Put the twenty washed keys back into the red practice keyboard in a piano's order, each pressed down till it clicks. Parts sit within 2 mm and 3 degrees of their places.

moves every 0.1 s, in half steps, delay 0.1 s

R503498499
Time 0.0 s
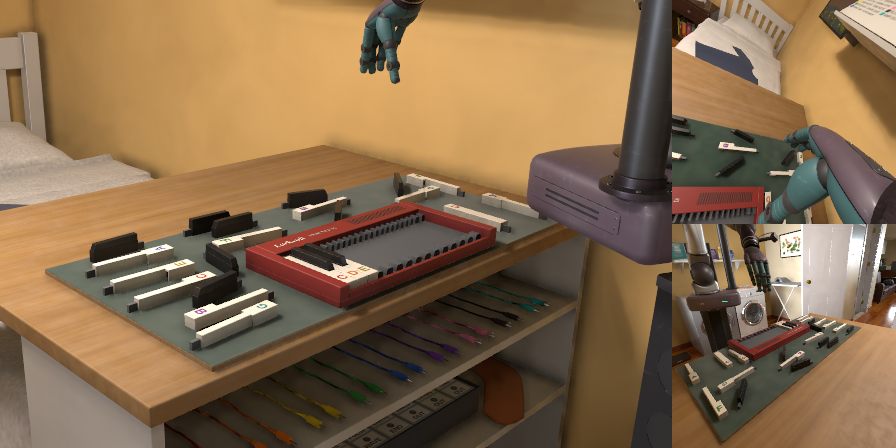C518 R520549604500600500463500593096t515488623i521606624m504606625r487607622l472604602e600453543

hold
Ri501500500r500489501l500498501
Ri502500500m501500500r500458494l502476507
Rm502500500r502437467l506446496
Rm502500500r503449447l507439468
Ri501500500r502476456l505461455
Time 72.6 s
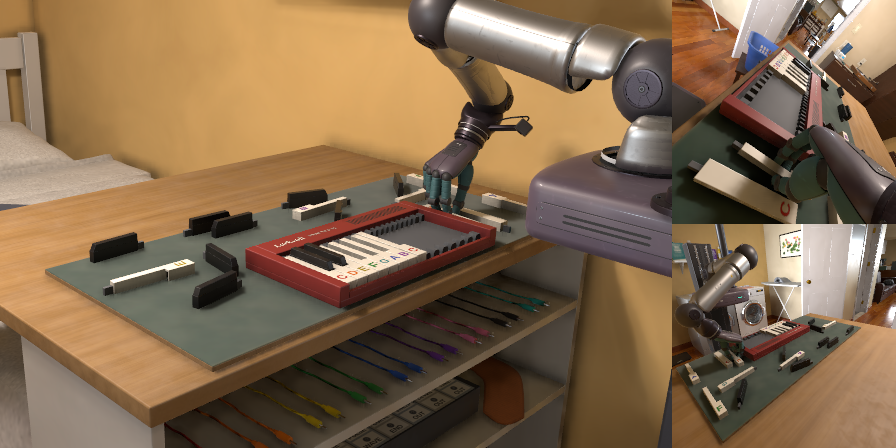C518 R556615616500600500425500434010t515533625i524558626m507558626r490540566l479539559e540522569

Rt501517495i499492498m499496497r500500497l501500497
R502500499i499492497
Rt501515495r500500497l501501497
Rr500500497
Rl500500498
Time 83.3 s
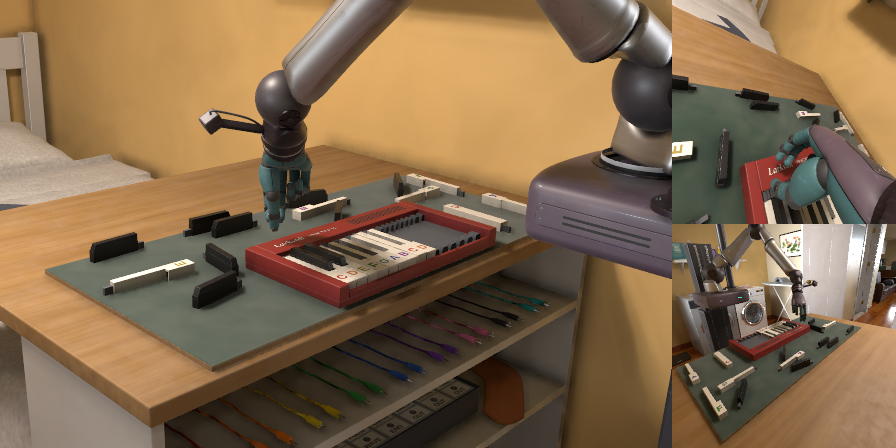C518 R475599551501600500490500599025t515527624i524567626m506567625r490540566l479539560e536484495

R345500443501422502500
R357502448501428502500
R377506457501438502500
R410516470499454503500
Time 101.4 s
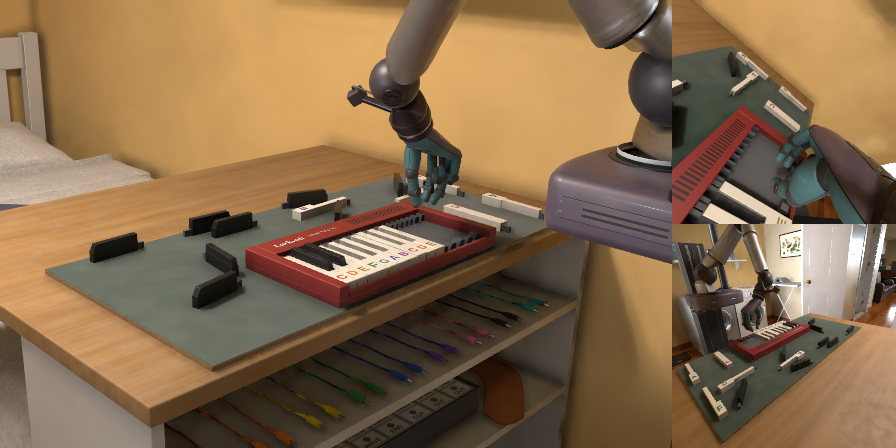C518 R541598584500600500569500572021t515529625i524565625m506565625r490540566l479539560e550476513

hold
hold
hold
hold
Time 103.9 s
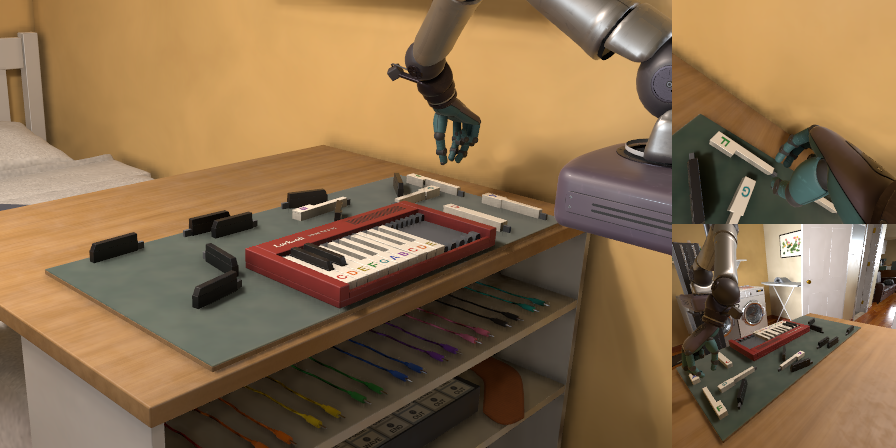C518 R561599662500600499573500568021t515529625i524565625m506565625r490540566l479539560e556493570

R508508521
R502518508
R501528502
R500532500
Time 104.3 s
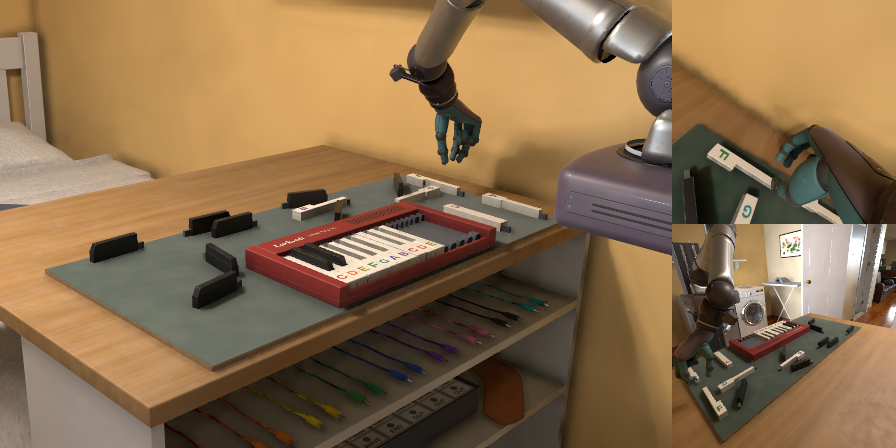C518 R562601666500600500573500568021t515529625i524565625m506565625r490540566l479539560e558497574

R502530499
R502524499
R502514499
hold
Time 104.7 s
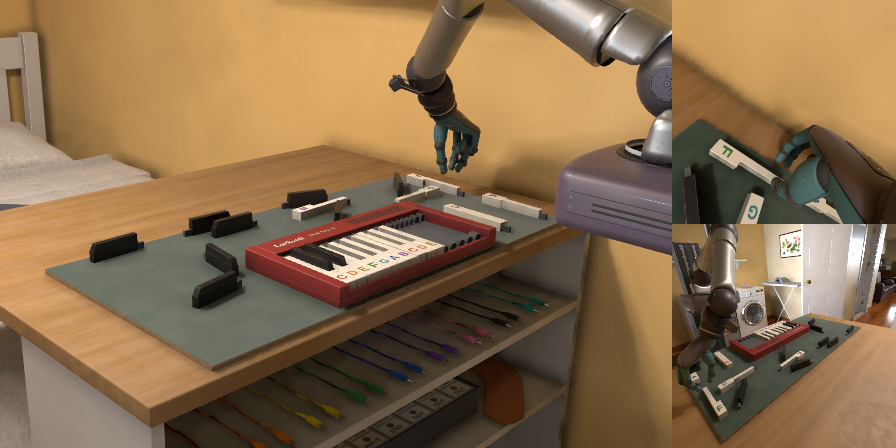C518 R562606666500600500573500568021t515529625i524565625m506565625r490540566l479539560e556500576

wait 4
R501500497
hold
hold
hold
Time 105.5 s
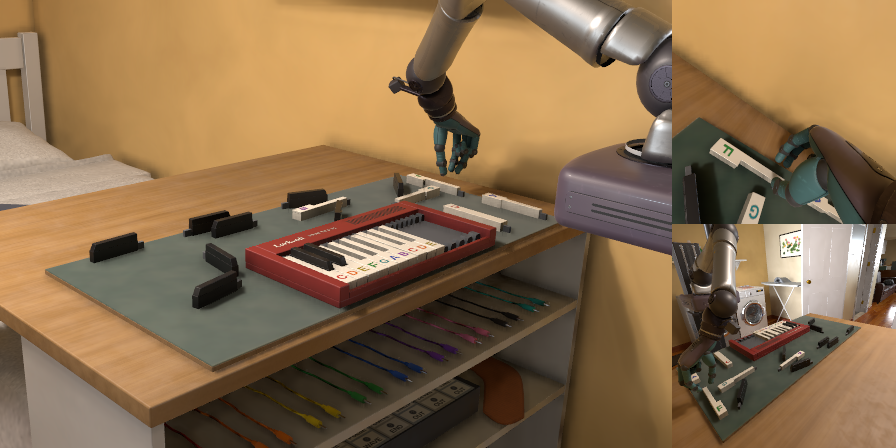C518 R562607666500600500573500568021t515529625i524565625m506565625r490540566l479539560e556501576

R495508503t500498500i500502500m500501500
R489518509
R487530513m500501500
R488536512
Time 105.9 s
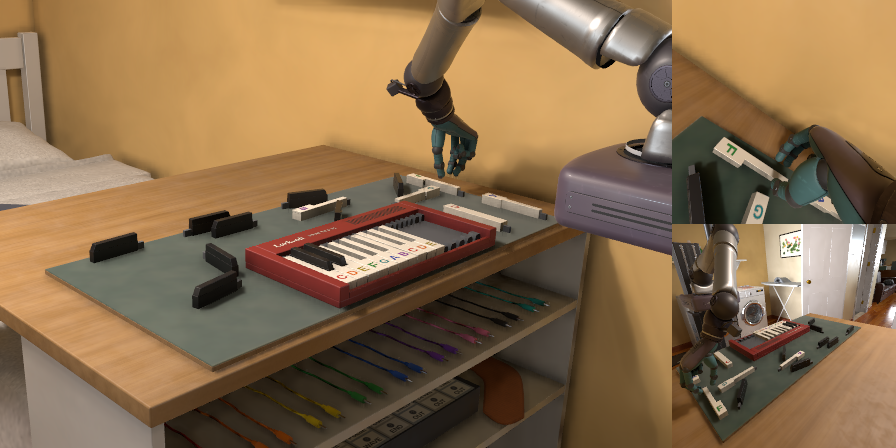C518 R560608667500600500573500568023t515528625i524566625m506566625r490540566l479539560e556502576

R493534509
R496528505502502499500t500506500i500495500m500495500
R499518503
R500512500t500506500i500495500m500495500
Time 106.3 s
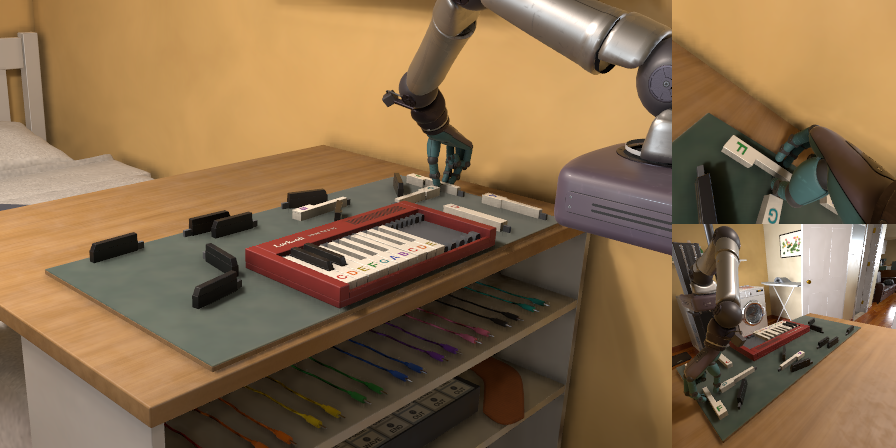C518 R559614668500600500573500568019t515530625i524564626m506564625r490540566l479539560e555508579

Rt500505500i500494500m500495500
Rt500505500i500495500m500495500
Rt500505500i500494500m500497500
Rt500504498i499498499m500499499
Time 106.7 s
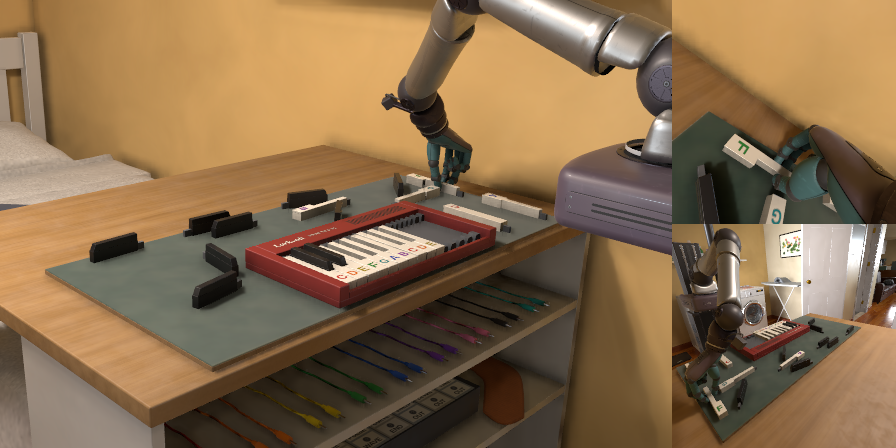C518 R559615669501600500574499568010t515534625i524559626m507559626r490540566l479539560e554509579

Rt501509497i499496498m499497498r500500498l500501498
Rt501514495i498494497m499494497r500500497l501500497
Rl501500497
Ri499493498r500500497l501500497
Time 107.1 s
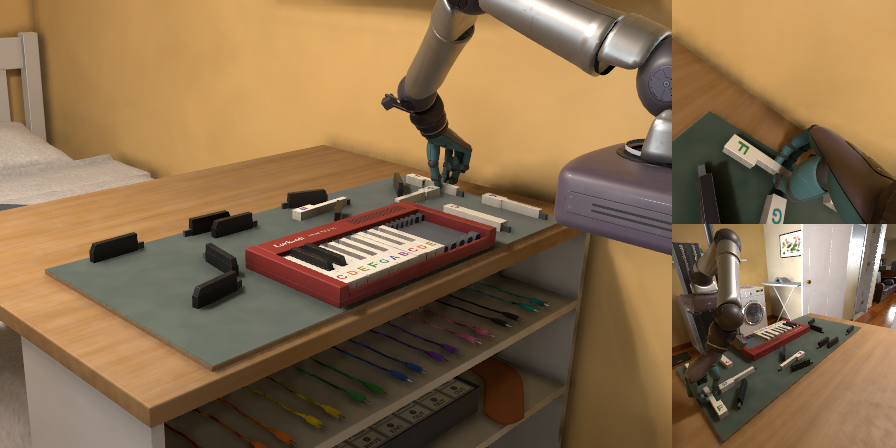C518 R559615668501600500574499568008t515536624i524558625m506559625r490540563l479539557e554509579

Rr500500497
Rl500500498
R502492499r500500497l500500498
R502482499
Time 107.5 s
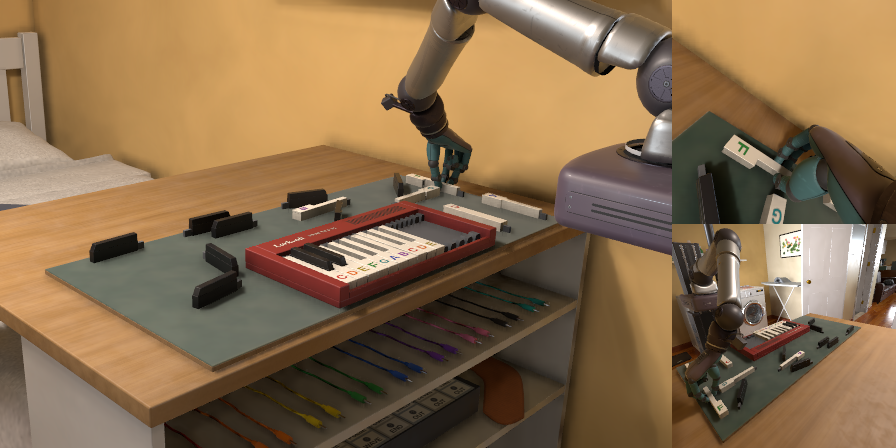C518 R559615668501600500574499568008t515536624i524558626m506559625r491540560l479539555e554509579

R502456499500498500500r500501497l500501498
R502426496500496500500
R500414488500488500500
R495424475500476500500t502513496r499501499l500501499
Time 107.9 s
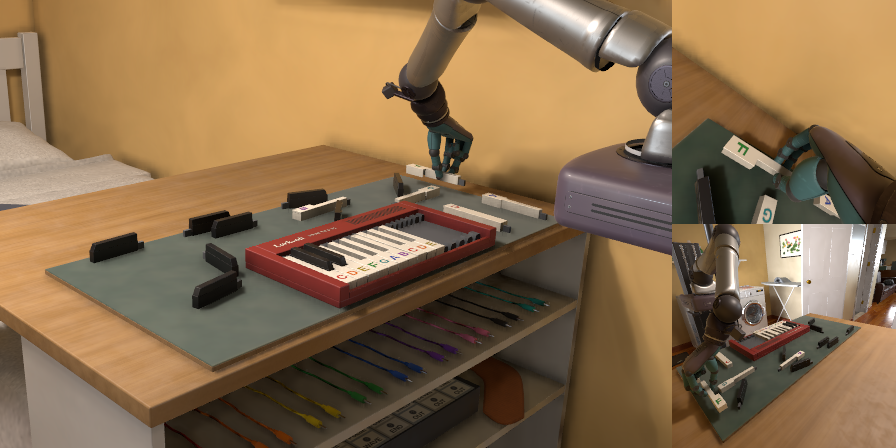C518 R559607668500600500573499569008t514536624i524558626m506559625r491541557l479540553e555505577

R488448453498456501500
R481472432498432501500
R477488411500414500500r500501499l500501499
R473496400500400500500
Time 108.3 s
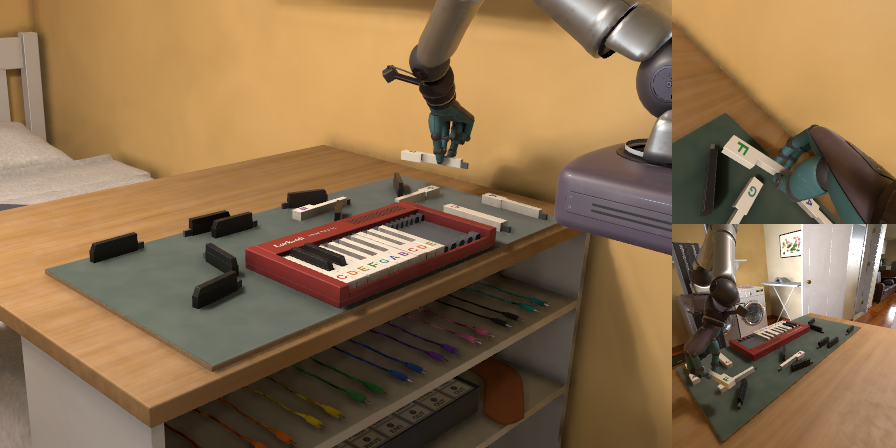C518 R557599661500600500551500586008t515536624i524558626m506559625r490541557l478541552e557492570

R471500394500394500500
R472500391500392500500
R469500390498392501500
R469498390498392501500e564450501
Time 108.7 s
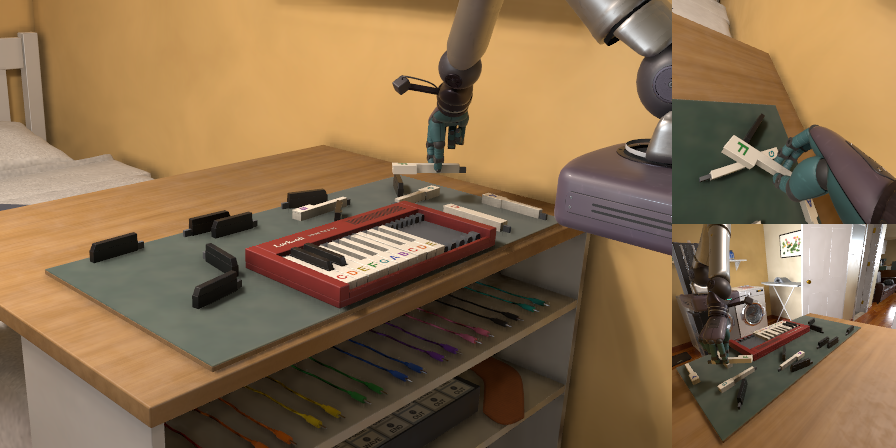C518 R552599643501600500492500600008t515536624i524558626m506559625r490542556l478542551e562479562

R469498390499390503500e567458514
R471500389499390503500e562468519
R471500389498390501500e558476523
R472500391498390501500e547484521
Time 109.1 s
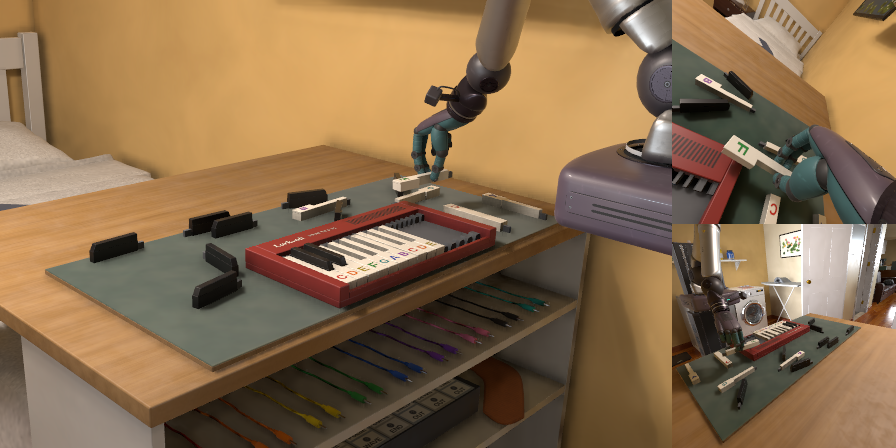C518 R546599625501600501434500575008t515536624i524558626m506559625r490542556l478542551e572472562

R470498392498390501500e531492517
R473500393498390501500
R471500394497392499500
R472500395497392499500
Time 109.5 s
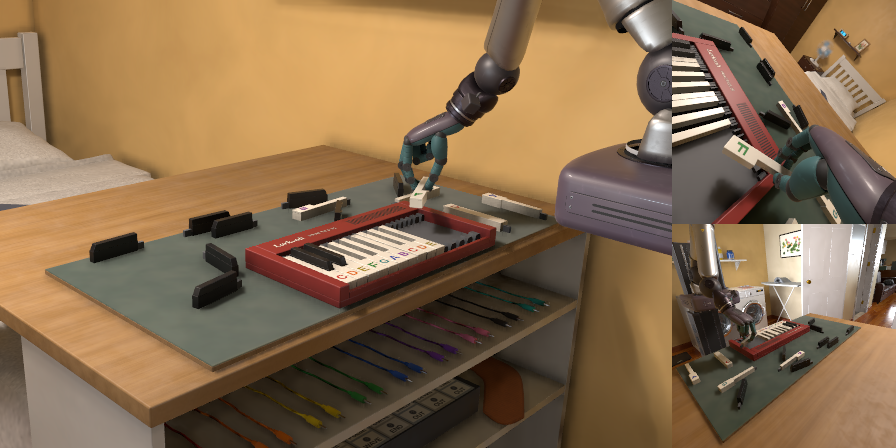C518 R541599606500600501402500521008t515536624i524558626m506559625r490542556l478542551e578469564

R473500397497392499500
R476500400497396499500
R476502409497406499500
R480504423500420500500
